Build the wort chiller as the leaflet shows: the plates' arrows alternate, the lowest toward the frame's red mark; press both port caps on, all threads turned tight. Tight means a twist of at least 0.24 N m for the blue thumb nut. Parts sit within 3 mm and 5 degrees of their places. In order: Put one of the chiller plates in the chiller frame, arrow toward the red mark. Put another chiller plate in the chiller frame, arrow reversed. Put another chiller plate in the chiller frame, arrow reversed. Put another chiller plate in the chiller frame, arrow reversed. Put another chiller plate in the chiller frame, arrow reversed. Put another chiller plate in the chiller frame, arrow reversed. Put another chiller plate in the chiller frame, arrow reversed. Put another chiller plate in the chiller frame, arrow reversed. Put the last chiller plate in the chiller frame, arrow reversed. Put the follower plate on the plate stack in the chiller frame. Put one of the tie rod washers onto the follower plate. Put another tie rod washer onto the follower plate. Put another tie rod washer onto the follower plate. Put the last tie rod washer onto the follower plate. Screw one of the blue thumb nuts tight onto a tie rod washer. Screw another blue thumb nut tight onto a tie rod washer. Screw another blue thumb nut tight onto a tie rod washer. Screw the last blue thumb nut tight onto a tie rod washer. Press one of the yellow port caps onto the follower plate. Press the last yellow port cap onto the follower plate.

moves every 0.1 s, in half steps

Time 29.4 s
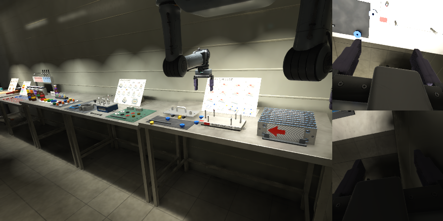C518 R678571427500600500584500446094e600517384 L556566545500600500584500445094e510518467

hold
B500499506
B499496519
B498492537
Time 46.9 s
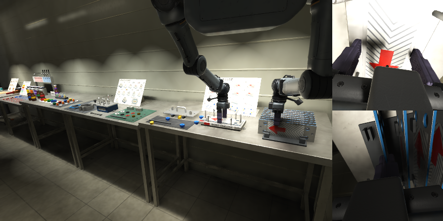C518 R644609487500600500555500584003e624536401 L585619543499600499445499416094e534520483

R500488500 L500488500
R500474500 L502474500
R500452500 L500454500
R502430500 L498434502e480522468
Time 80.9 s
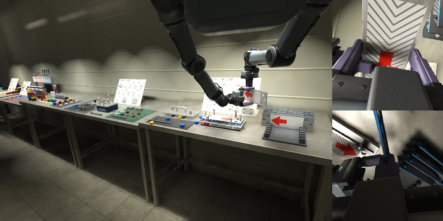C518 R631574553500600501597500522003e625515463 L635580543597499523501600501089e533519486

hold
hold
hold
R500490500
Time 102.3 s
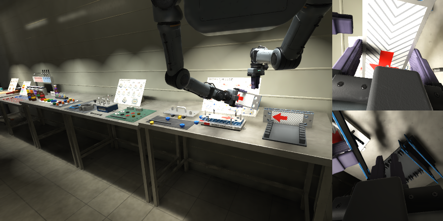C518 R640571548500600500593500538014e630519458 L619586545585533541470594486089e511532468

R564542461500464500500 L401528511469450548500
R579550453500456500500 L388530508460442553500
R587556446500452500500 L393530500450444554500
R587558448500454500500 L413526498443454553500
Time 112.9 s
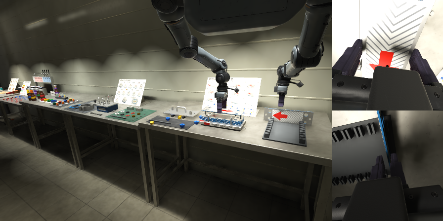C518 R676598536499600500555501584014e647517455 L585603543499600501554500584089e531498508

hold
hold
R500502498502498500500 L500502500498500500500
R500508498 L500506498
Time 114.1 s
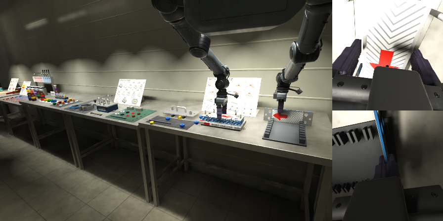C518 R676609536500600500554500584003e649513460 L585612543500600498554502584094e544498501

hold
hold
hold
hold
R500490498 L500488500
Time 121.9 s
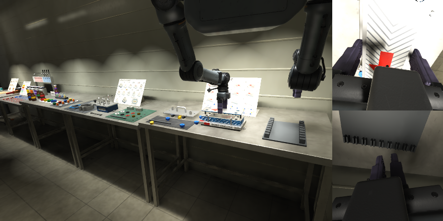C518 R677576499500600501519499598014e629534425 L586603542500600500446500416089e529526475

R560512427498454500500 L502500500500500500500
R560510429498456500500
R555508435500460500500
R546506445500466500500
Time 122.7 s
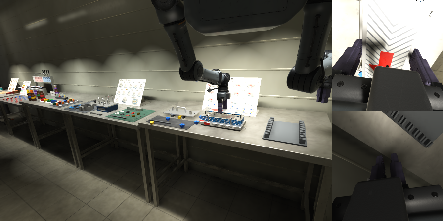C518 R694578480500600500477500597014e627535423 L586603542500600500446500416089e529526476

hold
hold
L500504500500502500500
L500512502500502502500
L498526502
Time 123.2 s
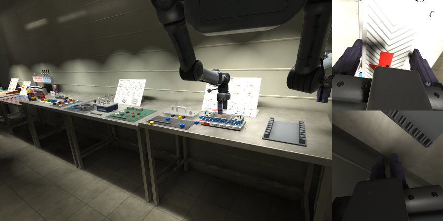C518 R694578480500600500477500597014e627535423 L586604542499600500445500417089e530525476

L500534502500500500510
L500532500
L500522500
L500510500
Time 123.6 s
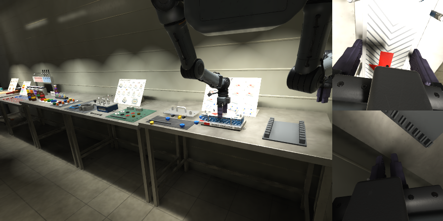C518 R694578480500600500477500597014e627535422 L586610543499600500445500416089e531524479

hold
hold
hold
hold
L500482500
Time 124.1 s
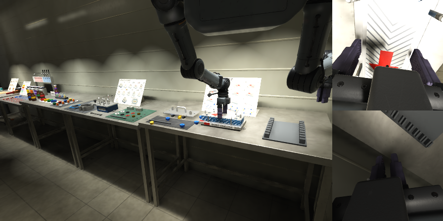C518 R694578480500600500477500597014e627535423 L586611543499600500445500417094e531524479

L498464500
L488456497500494500500
L473458493500486500500
L448470488500474500500
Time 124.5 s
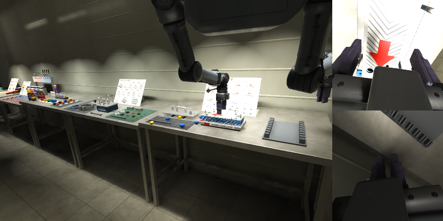C518 R694578480500600500477500597014e627535423 L583602542500600500449500414094e527527474

L426480484500462500500
L413482480500456500500
L407480478500452502500
L405476478498450502500
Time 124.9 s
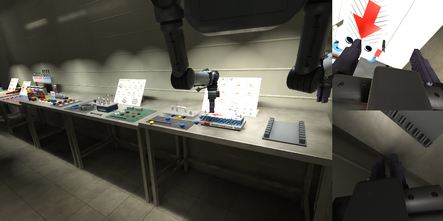C518 R694578480500600500477500597014e627535423 L568598538500600501474501403094e517533462

L405470478498450500500
L407466478500450500500
L407466478500450500500
L405466480500452500500
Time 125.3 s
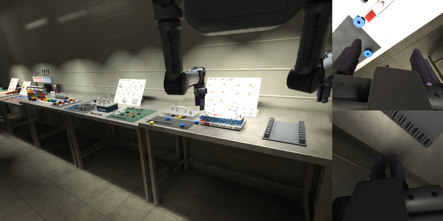C518 R694578480500600500477500597014e627535423 L547591533500600500513500401094e509536449

L405466480500452502500e464502462
L407468478498450502500e464500466
L407470478500450500500e470500467
L405472478500452500500
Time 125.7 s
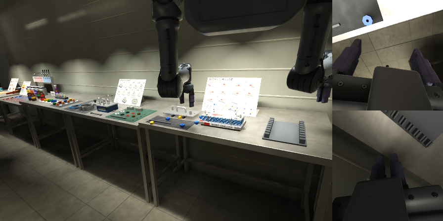C518 R694578480500600500477500597014e627535423 L526584529500600500549500413094e502536440

L407476478500452500500
L413482482500454502500
L424488482498460502500
L444490488498472500500
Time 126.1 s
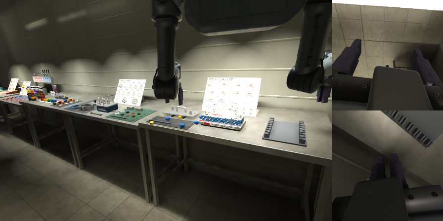C518 R694578480500600500477500597014e627535423 L504579523500600500578500438094e499536435

L467494494500482500500
L486498498
L496500498
hold
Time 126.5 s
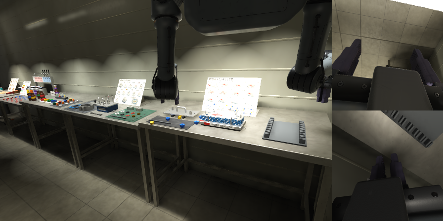C518 R694578480500600500477500597014e627535423 L500578522500600500583500445094e498536434

hold
R500496500 L500496500
R500482500e500482498 L500482500e498482500
R500466502e502464498 L500466500e500464500
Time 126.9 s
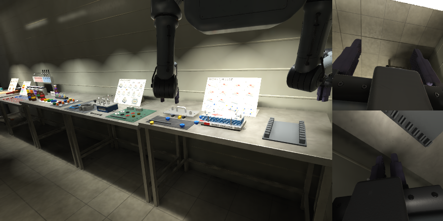C518 R694576479500600500477500597014e627534423 L500576522500600500583500444094e498534434

R500458502e500456500 L500458502e500456500
R500458500e500458500 L500458500e500458500
R500464500e500460498 L500464500e502460500
R500480500e502476498 L500480500e502474500
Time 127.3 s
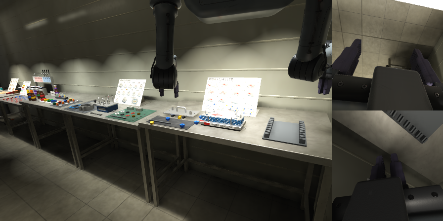C518 R694567480500600500477500597014e627524423 L500566523500600500583500444094e498525434

hold
hold
hold
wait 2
B501503501
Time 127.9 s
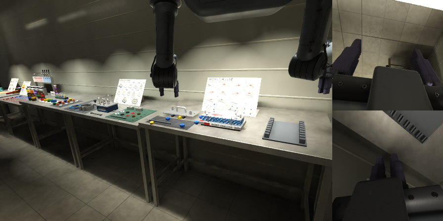C518 R694567480500600500477500597014e627523422 L500566522500600500583500444094e498524434

B504511503
B509521505
L496498502 B513531507
B516540510
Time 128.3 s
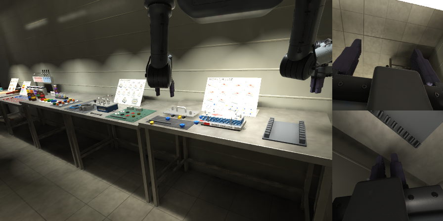C518 R686567487500600500476500597014e620523429 L492566527500600500584500446094e491524438

B519548512
B521554513
B523558514
B524560515
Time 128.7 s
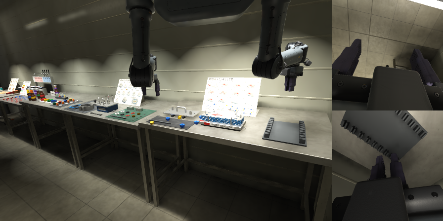C518 R663567507500600500472500596014e600523446 L467566539500600500586500449094e470524451

B524561515
B523559515
B522556514
R502500498 B520551513
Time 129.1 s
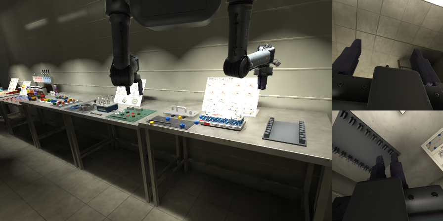C518 R636567529500600500467500595014e576523465 L439566552500600500588500453094e447524464

B517544511
B514535509
B511526507
B507517504
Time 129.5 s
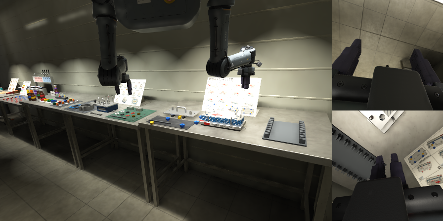C518 R619567542500600500465500594014e561523477 L421566560500600500590500456094e431524471

B503507501
B503505501
B507512504
B513523507
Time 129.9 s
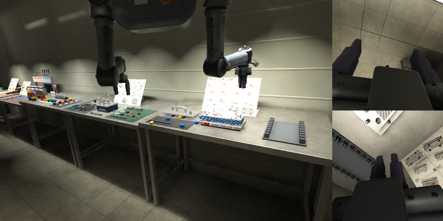C518 R616566545501600500464500593014e557523480 L418567561500600500590500456094e428524473

B519533509
B524541510
B527547512
B529552514
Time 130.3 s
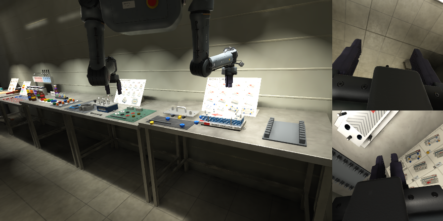C518 R600567559500600500462500592014e541523494 L402566570500600500591500459094e412524484

B531556515
B532557515
B533557515
B531554514
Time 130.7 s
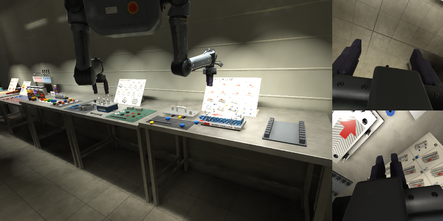C518 R569567584500600500457500590014e517523514 L371566584500600500593500463094e388524497

B529551513
B526546512
B522539511
B518531508
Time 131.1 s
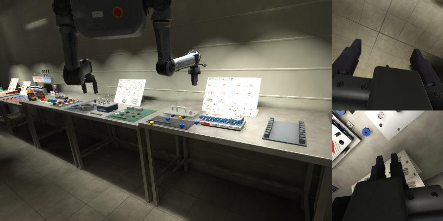C518 R546567602500600500453500589014e496523529 L348566595500600500594500467094e368524508

B513523506
B508513504
hold
hold
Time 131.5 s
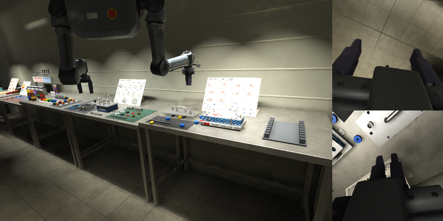C518 R538567607500600500452500588014e490523534 L340566598500600500595500468094e362524511

hold
hold
hold
hold
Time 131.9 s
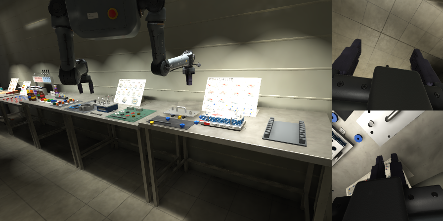C518 R539567607500600500452500588014e490523534 L341566597500600500595500468094e362524511

hold
R500500500500502500500
R500502500500506500500
R498502500500510500500
R496504502500514500500
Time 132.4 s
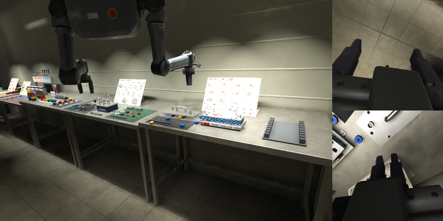C518 R539567607500600500456500590014e490523534 L341566597500600500595500468094e362524511

R496504502500520500500e500500500
R496506502500526500500
R494506503500530500500e500500500
R494508503500534498500
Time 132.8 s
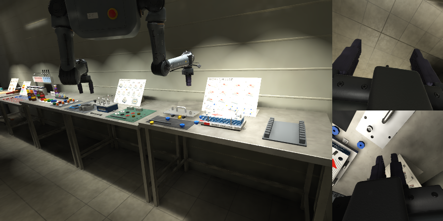C518 R538568607500600500474500597014e490523533 L341566597500600500595500468094e362524511

R492508505502538498500e500500498
R492510503502542500500e498500500
R490510503500546500500e500500498
R490510503500548500500e502500496
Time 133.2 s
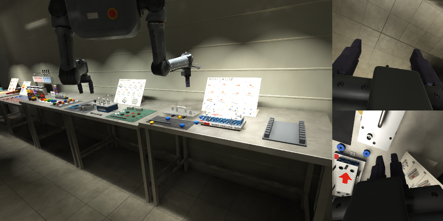C518 R536570608501600500506500600014e491524533 L341566597500600500595500468094e362524511

R490512503502552500500e502500496
R488512503502554500500e502502496
R486512504500556500500e502502496
R486512504500558500500e504500496
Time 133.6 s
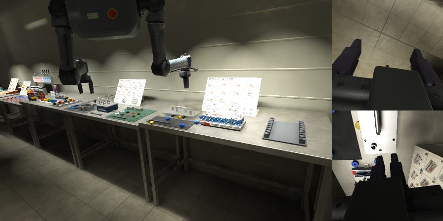C518 R533573609502600500545499589014e491524532 L341566597500600500595500468094e362524511

R488514503502558500500e504500496
R488514503502558500500e502500496
R486514502502560502500e502502496
R484514502502560502500e500500496
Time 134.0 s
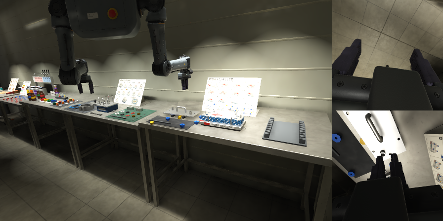C518 R530576610502600501579498561014e492524531 L341566597500600500595500468094e362524511

R484514500500560500500e502500496
R486514500500558500500e504500496
R486514500502556502500e502500496
R486514500502554502500e500500496
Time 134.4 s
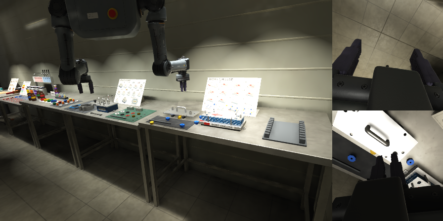C518 R527579609502600501598498521014e492524530 L341566597500600500595500468094e362524511

R486512502500552502500e502502496
R488510499500550502500e502502496
R488510499500546500500e502500498
R488510499500542500500e502500498
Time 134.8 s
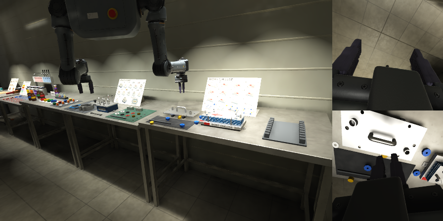C518 R524581609501600500599499483014e493524529 L341566597500600500595500468094e362524511

R490510499500540502500e500500498
R492510499500536502500e500500498
R492508499500530500500e502500498
R492506499500524500500e502500498
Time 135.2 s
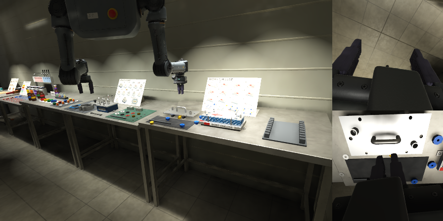C518 R522583609500600500590500457014e493524528 L341566597500600500595500468094e362524511

R494504499500520500500e500500498
R496504498500516500500
R498502498500510500500
R498500500500506502500
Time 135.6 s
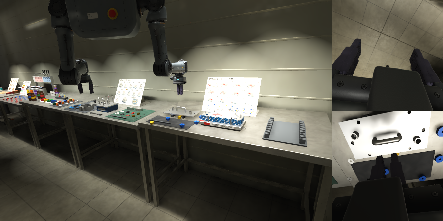C518 R521584609500600500584500446014e493524527 L341566597500600500595500468094e362524511

hold
R500500500500500500500
hold
hold
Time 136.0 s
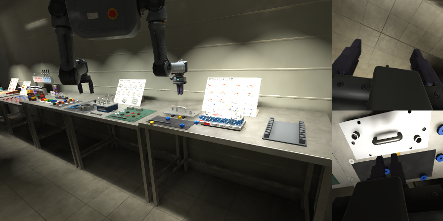C518 R521584609500600500584500445014e493524528 L341566597500600500595500468094e362524511

R500500500500488500518
R500500500500472500500
R500500500500450500500
R500502502500430500500
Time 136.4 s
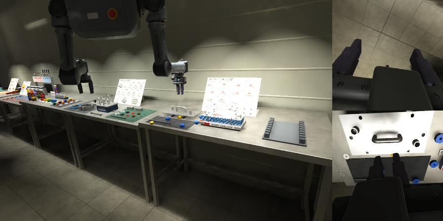C518 R521584609500600500591500459021e493524528 L341566597500600500595500468094e362524511

R502512502500414500500
R500524502500406500500e548494513
R500544502500404500500
R500562500500406500500
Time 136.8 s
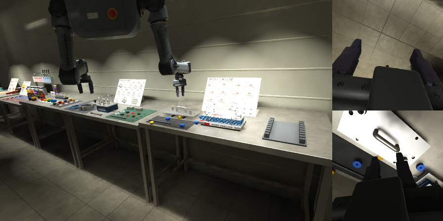C518 R521590610500600500594500533032e504523531 L340566597500600500595500468094e362524511

R500572496500412500500
R500572496500420500500
R502554498500442500500
R502532500500464502500
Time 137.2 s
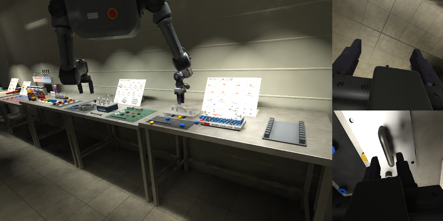C518 R521604609501600500561500579032e523517532 L341566597500600500595500468094e362524511

R498516502500484502500
R500506502500496500500
hold
hold
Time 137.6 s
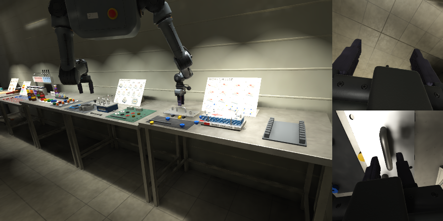C518 R521606609500600500554500584032e524516533 L341566597500600500595500468094e362524511

R498504500
R496510500
R496524500
R498536500502500500500
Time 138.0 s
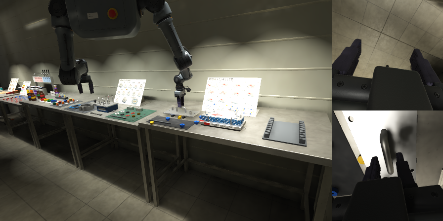C518 R520610609500600500555500584032e524516534 L341566597500600500595500468094e362524511

R500534500
R500524500
R500512500
hold
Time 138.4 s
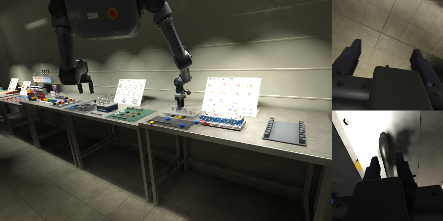C518 R520615609500600501554499584032e524516535 L341566597500600500595500468094e362524511

hold
R500500500500500500468
hold
hold
hold
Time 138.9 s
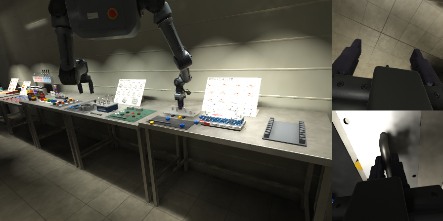C518 R520615609500600501554499584013e524516535 L341566597500600500595500468094e362524511

hold
hold
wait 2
R502484498
R508466495
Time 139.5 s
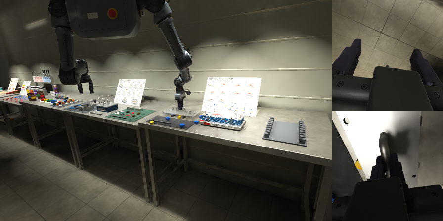C518 R520614608500600500554500584013e524516534 L340566597500600500595500468094e362524511

R527442487
R547418473e515500458
R573414450e522496447
R592426437e532488446
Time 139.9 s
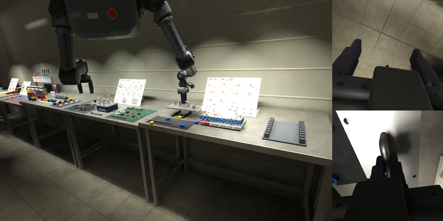C518 R529600601500600500554500584013e527516525 L340566597500600500595500468094e362524511

R601450430e540480443
R605472428e544476443
R602488426
R600492426
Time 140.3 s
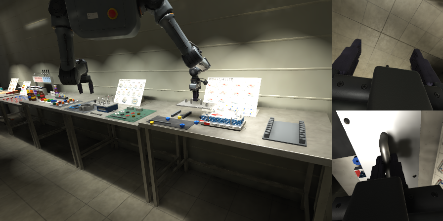C518 R548594587499600501554500584013e537511513 L340566597500600500595500468094e362524511

R600492426
R600494426
R600494426
R599494429
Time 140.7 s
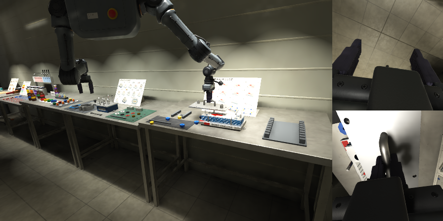C518 R573594569499600501554499584013e545503503 L340566597500600500595500468094e362524511

R593492431e524472477
R584492438
R561494455
R539494473500502498500
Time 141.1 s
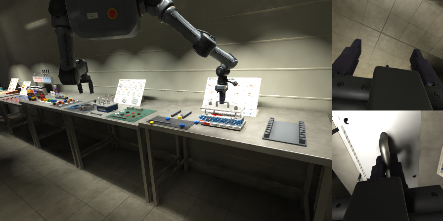C518 R590594556500600501555499584013e550497499 L341566597500600500595500468094e362524511

R517494490
hold
hold
R502494502
R502494500
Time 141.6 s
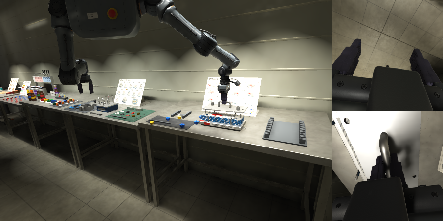C518 R592594554500600501555499583013e550497499 L340566597500600500595500468094e362524511

R497494492
R490494485
R485494477
R485494474498498500500
